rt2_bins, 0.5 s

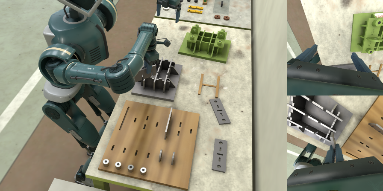R 357 -17 1007, 0 1 -100, 68 -73 -1, 6. L 360 440 1019, -1 1 -100, 93 -36 -1, 110. Base. Camera 589 -1012 1875, -17 68 -71, 97 25 0

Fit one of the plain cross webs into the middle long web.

0 149 182 127 128 129 56 255 128 128 128 128 128 128 0 128 128 128
